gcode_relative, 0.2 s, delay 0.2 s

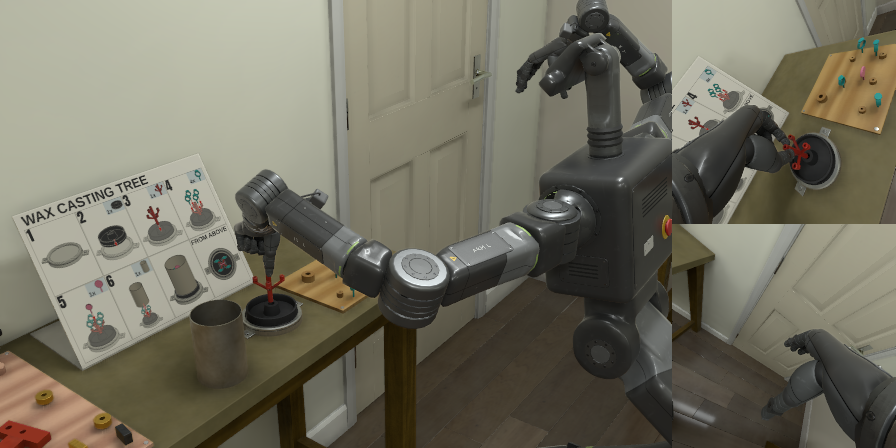R 345 -366 281, 0 0 -100, 100 0 0, 96, tips 15 -12 123, 21 106 124, 4 106 125, -13 107 122, -28 104 102. L 499 485 111, 4 -2 -100, -79 61 -4, 0, tips 15 -36 124, 16 -57 126, 7 -44 67, -10 -41 59, -22 -41 54. Base. Camera -438 1416 787, 58 -70 -41, -78 -62 -4

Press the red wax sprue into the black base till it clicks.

T2 G91 G1 X-0.2 Y0.4 Z-4.8 A0.0 B0.0 C0.0 S0.4
